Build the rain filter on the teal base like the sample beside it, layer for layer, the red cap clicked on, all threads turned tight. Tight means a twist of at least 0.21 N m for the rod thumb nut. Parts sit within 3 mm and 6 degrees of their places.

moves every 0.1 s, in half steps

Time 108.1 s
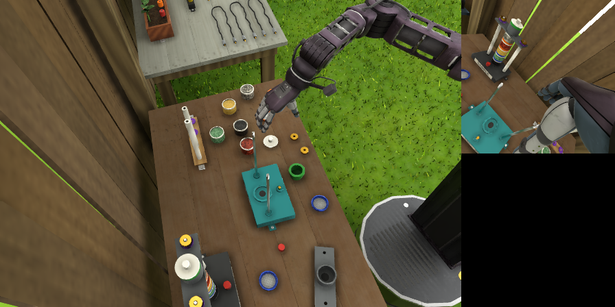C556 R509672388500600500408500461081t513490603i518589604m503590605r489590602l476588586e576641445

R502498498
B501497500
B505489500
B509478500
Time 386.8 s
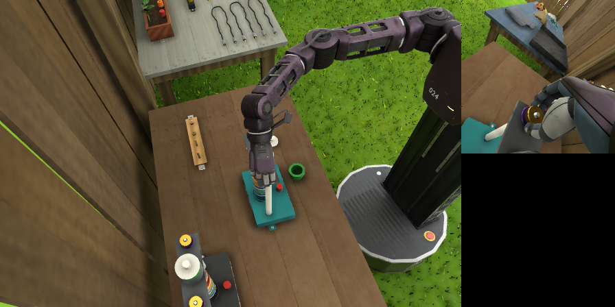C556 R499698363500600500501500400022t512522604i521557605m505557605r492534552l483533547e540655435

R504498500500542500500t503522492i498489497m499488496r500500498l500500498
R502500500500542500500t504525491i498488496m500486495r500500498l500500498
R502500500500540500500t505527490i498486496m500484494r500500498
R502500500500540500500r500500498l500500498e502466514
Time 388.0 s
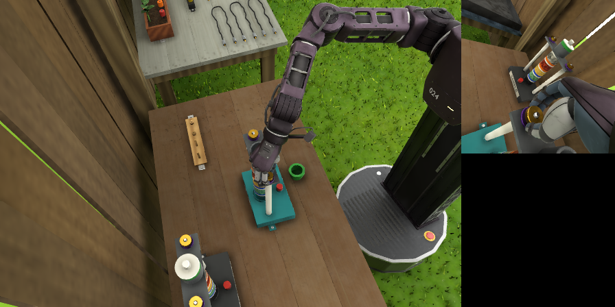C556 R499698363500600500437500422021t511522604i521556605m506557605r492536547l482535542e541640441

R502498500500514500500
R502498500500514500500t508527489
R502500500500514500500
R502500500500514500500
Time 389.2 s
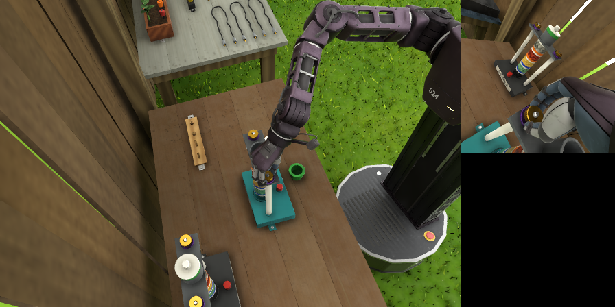C556 R498698363500600499421499439022t514522604i521556605m506557605r492536547l482535542e541637439

R504498498
hold
Rt505524491i498487496m499487495
Rt502510497i499495498m500494498
Rt500499500i500501500m500501500
R504498500500502500500t501497500i500503500m500503500
Rt501496500i500505500m500504500
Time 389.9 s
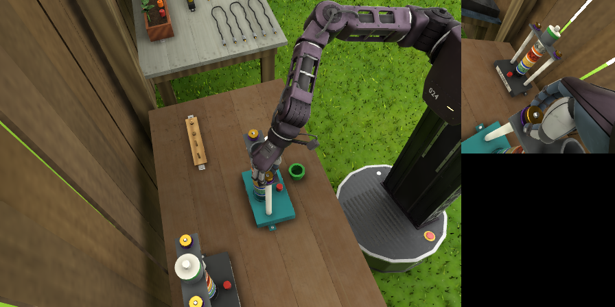C556 R499698363500600499421500439025t513520604i520558605m506558606r492536547l482535542e541637439

Rt500492500i500508500m500507500r500500502l500499503
R502498500502496500500t499494500m500507500r500499503
R502500500502470500500i500503500m500503500r500498504l501498505
R502500498500438500500r500499505l500499502
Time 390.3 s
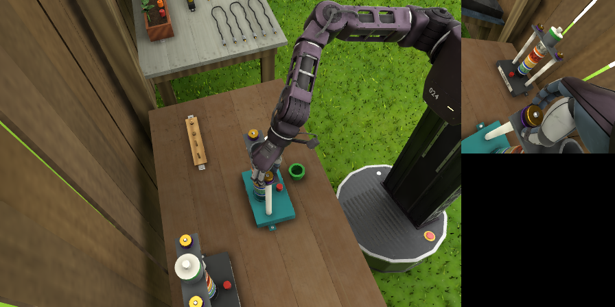C556 R499698363500600500426500433039t513514604i520566605m506566606r492535550l482534546e541638440

R502500500500430500500i500499500r500500503
R502498500498458502500r500501503l500500501
Rt500501500r500500502
hold
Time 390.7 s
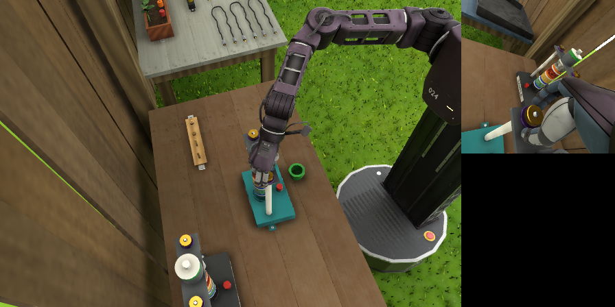C556 R499698363500600499450499413039t513513604i520565605m506565606r492535554l482533547e540644443

Rl500500501
Rt500505500i500495500m500494500r500499501l500500502
hold
Ri500495500m500494500
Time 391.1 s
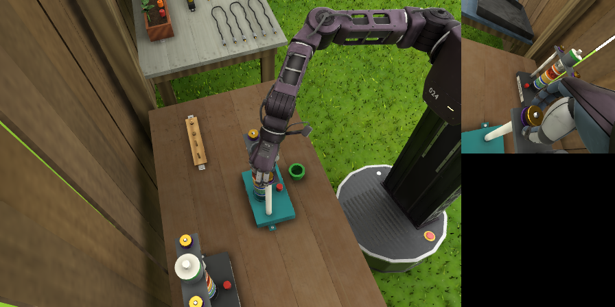C556 R499698363500600499450499413031t513517604i520561605m506561606r492534555l482533549e540644443

Rt500504500i500495500m500494500
Ri500495500m500499500
Rt500503500i500499500
Ri499498500m500496499
Rt501513497i499492498m499490497r500501498l501500499
Rt502523492i498486496m499485494r500500497l501500498
Rt503527489i498484494m499484493
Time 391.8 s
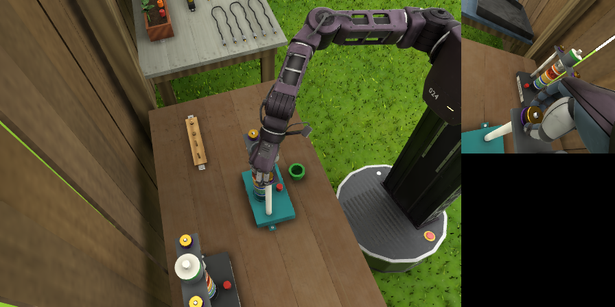C556 R499698363500600499450499413023t513521604i520557605m505557606r492534554l482533549e540644443

Ri498485495r500500498l500500498
Rt503527489i498485495m500484493r500500498l500500498
R502498500502504500500r500500498
R502498500502514500500i497485495r500500498l500500498
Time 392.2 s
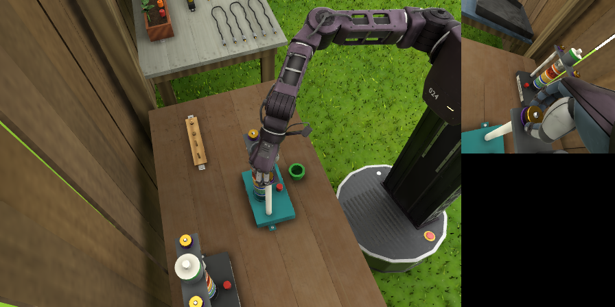C556 R499698363500600500448500414022t512522604i522556605m506557605r492533551l482533546e540644443

R504498500500522500500e504476492
R504498500500526500500t505527489r500500498l500501498
R502498500500528500500
R502498500500528500500
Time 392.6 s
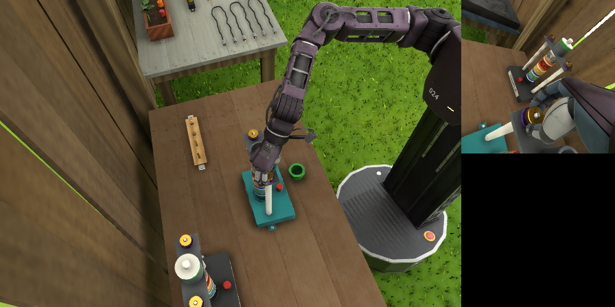C556 R499698363500600500433500425022t511522604i521555605m506557605r492533549l482534544e541640441

R502498502500528500500t508528489r500501498l500501499
R502498502502528500500
R502498502502528500500
R502498502500528500500
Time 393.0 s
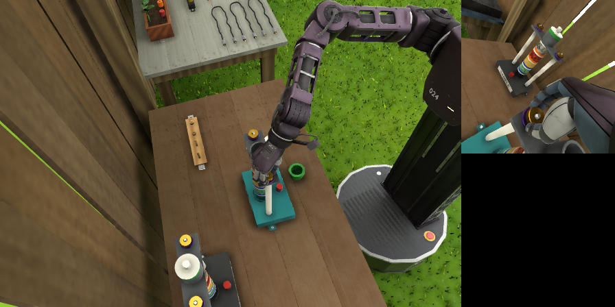C556 R499698362500600500422500438021t511522604i521554605m507558605r492534548l482535543e542637438

R500498504500526500500t508528489i497487496m498482493r499501499
R500498504500518502500
R500498504502514502500
R500498504502512500500
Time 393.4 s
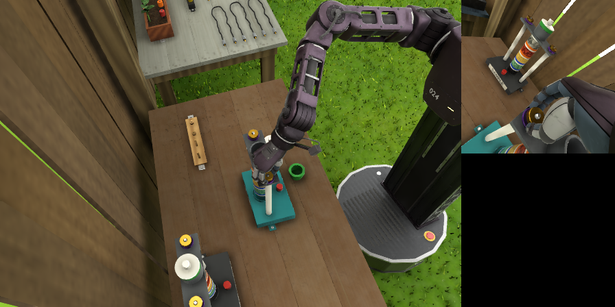C556 R499698362499600500414500450021t510522604i521554605m506558606r491535547l482535543e542635436

R500498506500510500500
R500498506500510500500t510528489r500501500
R500500506500510500500
R500500504502510500500
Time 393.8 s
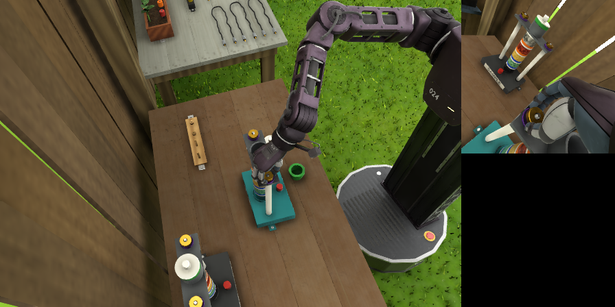C556 R499698362500600499411499455021t512522604i521554605m506558606r491536547l482535543e542635435

R500498504502510500500e504492490
R500498506502512500500
R502500500500498500500
hold
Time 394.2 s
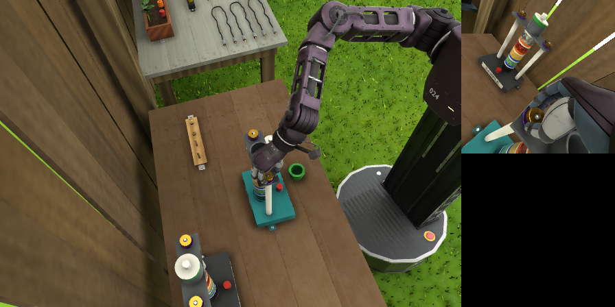C556 R499698362499600500410499457021t513522604i521554605m506558606r491536547l482535543e543634434

R502498502
hold
hold
R502498502500502500500t506520493i498491497m499487495
Rt502506499i499497499m500496499
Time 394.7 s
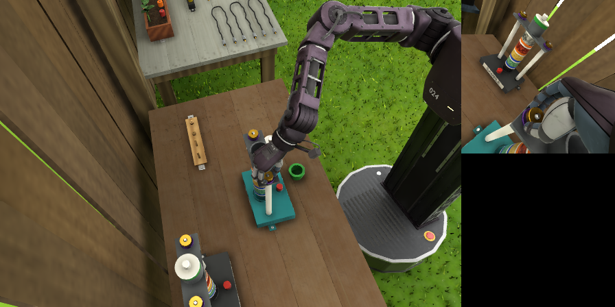C556 R499698362500600500410499456022t513522604i520554605m506558606r491536547l482535543e543634434

Rt500499500i500501500m500501500
R502494502500504500500t500497500i500503500m500503500
R504482502500502500500t500495500i500506500m500505500
R506468500500498500500t500483500i501519500m499517499r500499504l500499503
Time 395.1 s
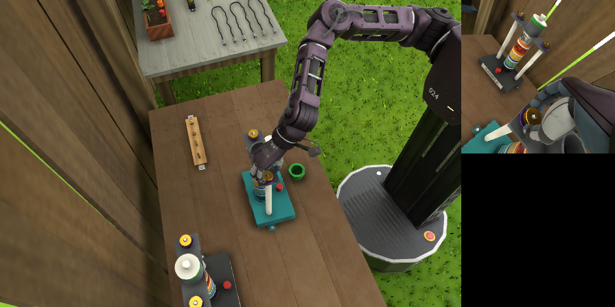C556 R499696363500600500410500457031t513518604i521560606m506562606r491536547l482535543e543634434

R516460506t500477500i499526499m499522499r500499503
R530462514500498500500t500482500i499519499m499517499r500498506l500498505
R552474526500496500500i499508499m500508499r500499504
R572490537500494500500r500499504l500500502
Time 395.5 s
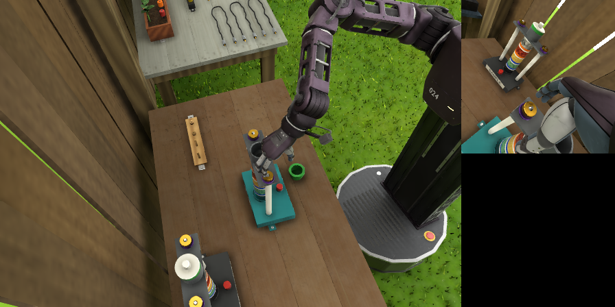C556 R507689367499600499411499455072t513497604i520582605m505582605r492534553l482533548e544628440

R580512547502494500500l501500501
R578534551502494500500r500500502l501500501e504492552
R560558547500494500500e498510540
R546578544500494498500l500500501
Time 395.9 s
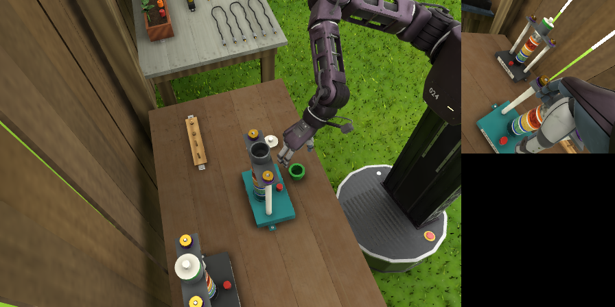C556 R520696376499600500413499451073t513497604i520582605m505582605r492534555l482533549e545627451

R528590540
R516594538502496498500e480572530
R512598538502494500500e482586536
R510598538500494500500e488578534
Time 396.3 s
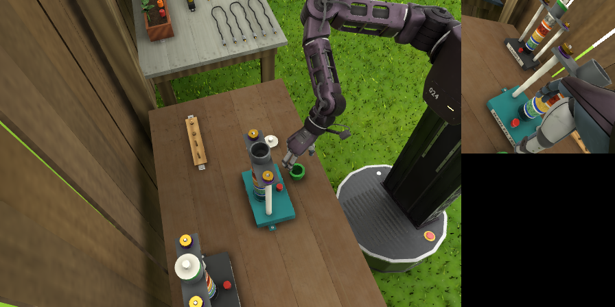C556 R524719386500600500415500448073t513497604i520582605m505582605r492534556l482533550e541641458

R510596540500494500500e496580536
R510594544500494500500e502582542
R508592546500494500500
R506590548
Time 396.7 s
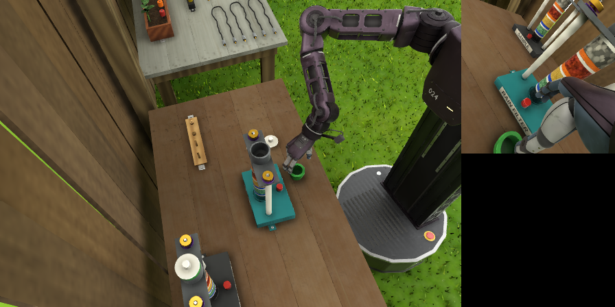C556 R526739395500600500417500444073t513497604i520582605m505582605r492534556l482533550e541658465

R508590544500496500500
R506580538500496500500e516560530
R504564526e516554522
R502546514e510536510
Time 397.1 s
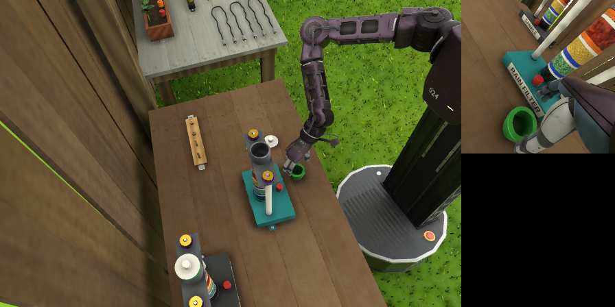C556 R526754402500600500418500442073t513497604i520582605m505582605r492534556l482533550e544670471

R502522504
R502506500
hold
hold
R502512498500498500500
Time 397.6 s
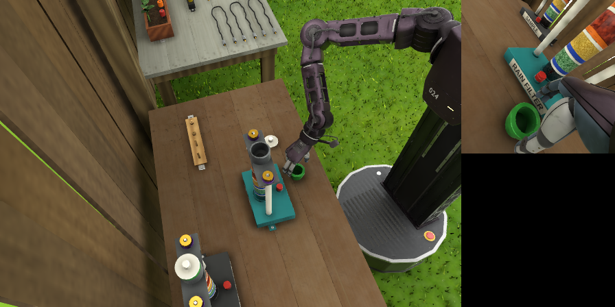C556 R526756403500600500418500442073t513497604i520582605m505582605r492534556l482533550e545673471

R500526498
R500528498
R502520500
R502512500
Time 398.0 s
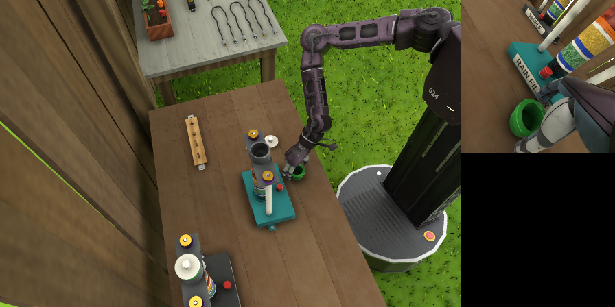C556 R526762403500600500419500442073t513497604i520582605m505582605r492534556l482533550e545676470

hold
R502502498
hold
hold
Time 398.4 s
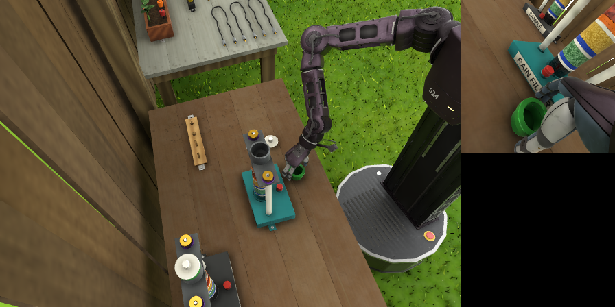C556 R526763403500600500419500442073t513497604i520582605m505582605r492534556l482533550e545677470

hold
Rt500505500i500493500m500494500
hold
Rt500505500i500494500m500494500
Rt500505500i500494500m500495500
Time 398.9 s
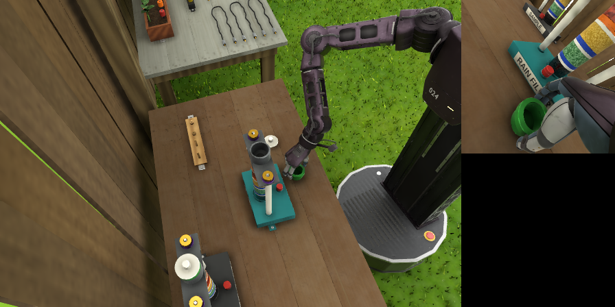C556 R526763403500600500419500442061t513502604i520575605m505576605r492534556l482533550e545677470

Rt500505500i500494500m500495500
Rt500505500i500494500m500495500
Rt499500500i500499500m500495500
Rm500495500
Rt500503500i500498500m500500501
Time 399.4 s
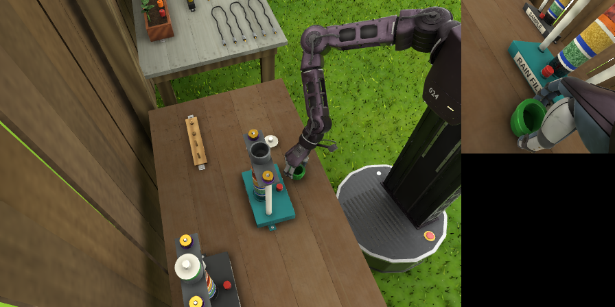C556 R526763403500600500419500442055t512503604i520571605m505570605r492534556l482533550e545677470

Rt501509500i499496500m500499500r500500499l500500499
Rt501514500i499494500m500497499r500500497l501500498
Rt501514500i499493500m500495499
R502490500i500492500m500494499l501500498
R500474500r500500498l500500498
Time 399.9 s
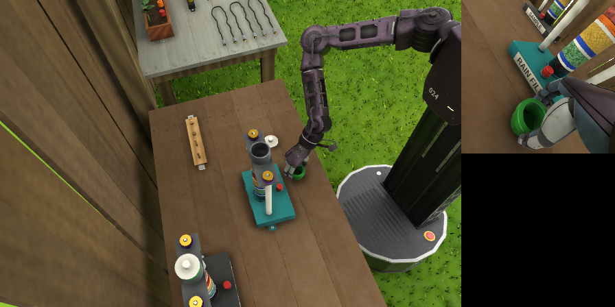C556 R526762403500600500419500442052t513506605i520571605m505571605r492534553l482533548e545676470

R498450496r500500498
R496426492r500500498l500500498e492448510
R492408490500502502500e492436510
R488400488t501513499r500500498l501501498e494432508
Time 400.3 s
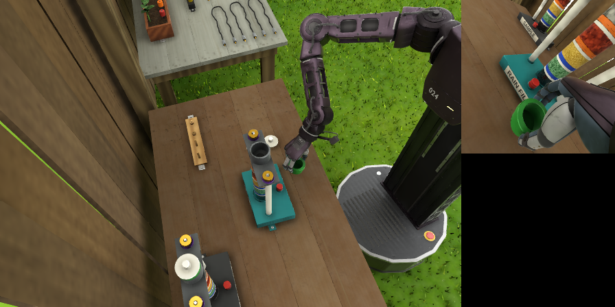C556 R525750402500600500419500442052t513506605i521570605m505570605r492534551l482533546e544667472

R486396486500504500500e496430504
R486396484
R484394484r500501498l500501499
R484396484500502500500
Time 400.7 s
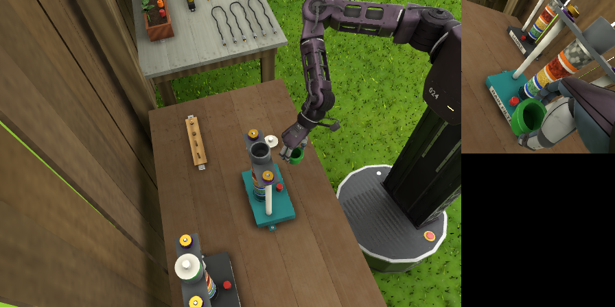C556 R522726399500600500417499444052t513506605i521570605m505570605r492534549l482534544e544652473

R482396484502504500500e506434498
R482398484502504500500e508434496
R480396484500504500500e512436498
R480398486r500501499l500500499
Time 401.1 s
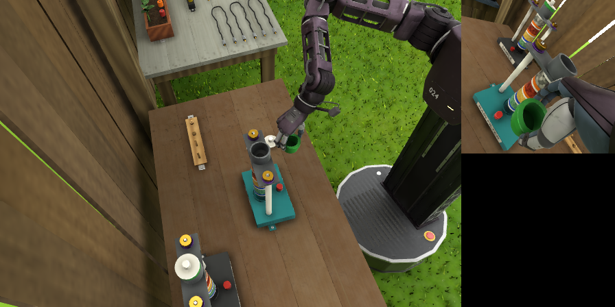C556 R518706396500600500416500446052t513506605i521570605m505570605r492534548l482535543e545639473

R476400482500502500500
R468400478500504500500
R458414470
R446432460502504500500
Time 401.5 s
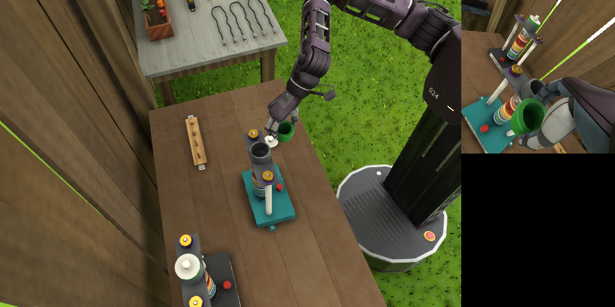C556 R510684392500600500415500448052t513506605i521570605m505570605r492535547l482535543e547630469

R436456455e489484440
R432480453500502502500e487496436
R444502460498502502500
R464516474
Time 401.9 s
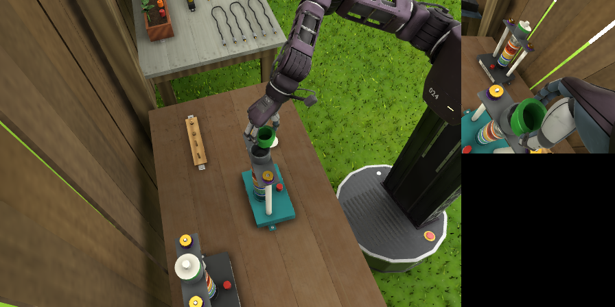C556 R497678383500600500414500449052t513506605i521570605m505570605r492535547l482535543e544629456

R484518488
R496510496
hold
hold
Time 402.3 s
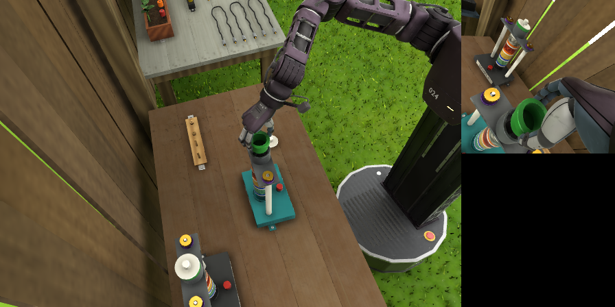C556 R494681381500600500414500450052t513506605i521570605m505570605r492535547l482535543e543631454

R504500498
R504504498
R504508498
R502510498
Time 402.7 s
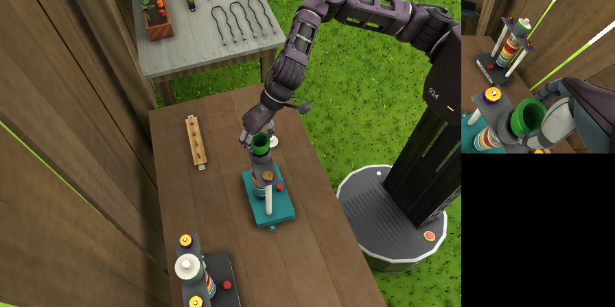C556 R494682381500600500414500450052t513506605i521570605m505570605r492535547l482535543e543631454

R502510498
R504510498
R504510498
R504510500
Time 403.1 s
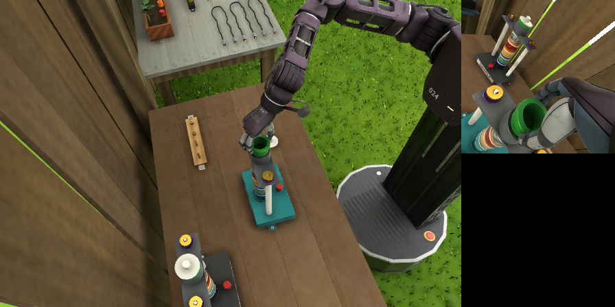C556 R494685381500600500414500450052t513506605i521570605m505570605r492535547l482535543e543632454

R502510500
R502510498
R504510498
R504510498
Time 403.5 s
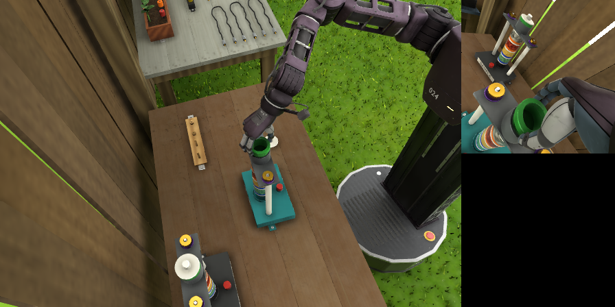C556 R494687381500600500414500450052t513506605i521570605m505570605r492535547l482535543e542634454

R504510500
R502510500
R502510498
R502510498
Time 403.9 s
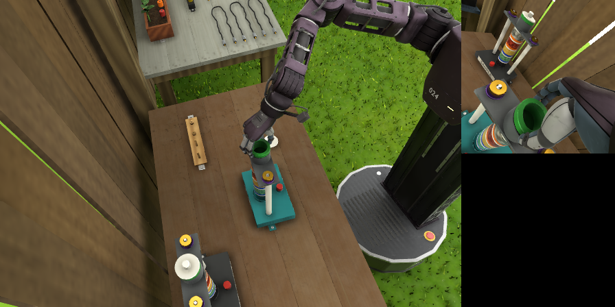C556 R494689381500600500414500450052t513506605i521570605m505570605r492535547l482535543e542635454

R504508498
hold
hold
R502500500502502500500t501507500i499496500m500497500
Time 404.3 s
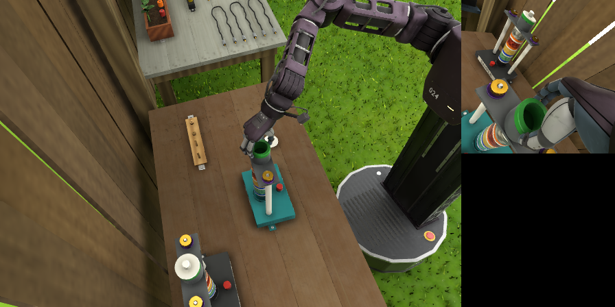C556 R494690381500600500414500450052t513506604i521570605m505570605r492535547l482535543e542635454

Rt500499500i500499500m500499500
R502500498500502500500t500498500i500502500m500502500
R502496498t500496500i500504500m500504500
R502484500t500491500i500511500m500512500r500500501l500499501
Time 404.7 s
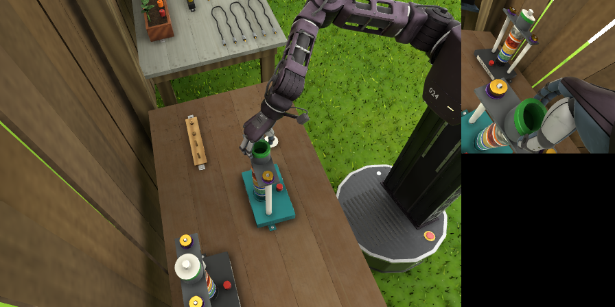C556 R494690381500600500413500451059t513502604i520573605m505573605r492535547l482535543e542635454

R500470504500498500500t500493500m500510500r500498503l500499504
R496470520t500496500r500499505e506484516
R488480538500502500500l500499503
R479504562500504500500t500501500r500500502l501498503
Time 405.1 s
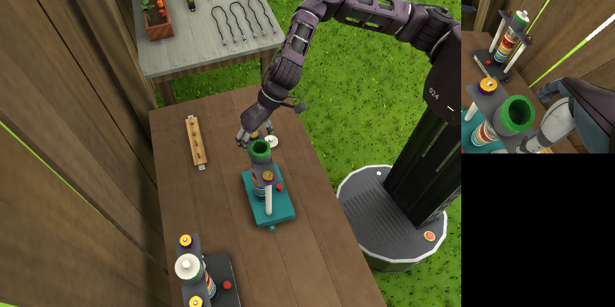C556 R492685387500600500413500451073t513496604i520582605m505582605r492534552l482533547e543633457

R471526582500504500500r500500502
R471544592500504500500
R477556594502506502500r500500502l500500501e511526562
R489566586502506502500
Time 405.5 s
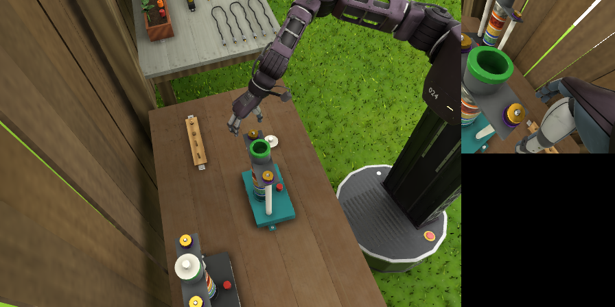C556 R486694404500600500411500454072t513497604i520582605m505582605r492534554l483532549e545638470

R501574576500504500500r500500502
R519586564l500501501
R530594554500502500500
R538594546
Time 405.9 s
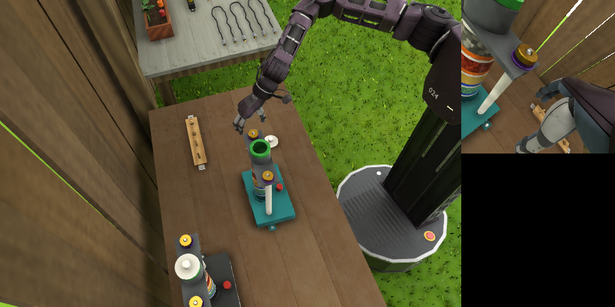C556 R490714420500600500410500456072t513497604i520582605m505582605r492534555l482533550e547647481

R540594544500502500500e514538534
R538594548500504500500
R536594550
R538596552
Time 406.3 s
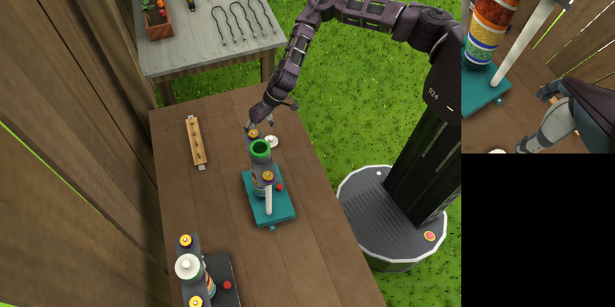C556 R497735430500600500410500457072t513497604i520582605m505582605r492534555l482533550e551656488

R538594552500502500500
R538590550
R534584544
R524568528
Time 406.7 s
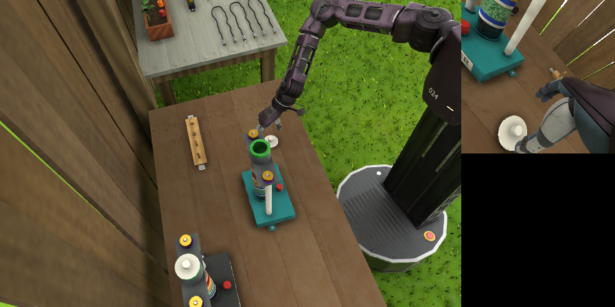C556 R505754440500600500409500458072t513497604i520582605m505582605r492534555l482533550e555667493

R514548516502502500500e504524498
R508524506e498510494
R504508500
R502500498
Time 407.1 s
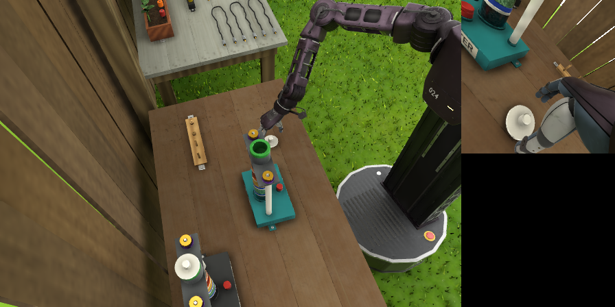C556 R506759441500600501409500459072t513497604i520582605m505582605r492534555l482533550e555670493

hold
hold
hold
R500498498
hold
R500498498
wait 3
R502512500t500512500i499488500m500488500
